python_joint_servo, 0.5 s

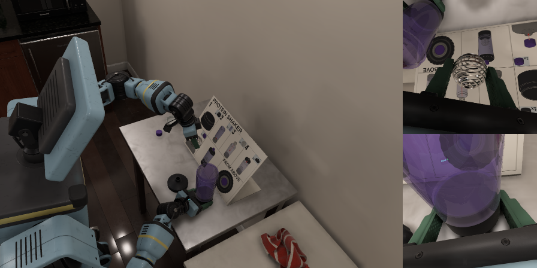R joints 29 6 -49 85 -25 -40 -131, 542 15 16, 88 29 -39, 32 -95 2, 79. L joints 93 34 -79 94 -106 85 43, 543 153 240, 33 -9 -94, 27 96 1, 48. Torso joints 520. Base. Camera 160 -641 1191, 32 62 -72, 92 -37 8
right.servo_j([0.500, 0.109, -0.857, 1.481, -0.436, -0.699, -2.282])
right.gripper.move(0.079)
left.servo_j([1.621, 0.600, -1.372, 1.640, -1.856, 1.485, 0.748])
left.gripper.move(0.048)
torso.move(0.520)
base.move(0.000, 0.000, 0.000)

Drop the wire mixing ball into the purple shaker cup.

right.servo_j([0.501, 0.109, -0.858, 1.482, -0.434, -0.702, -2.285])
right.gripper.move(0.069)
left.servo_j([1.645, 0.304, -1.384, 1.475, -1.869, 1.491, 0.762])
left.gripper.move(0.044)
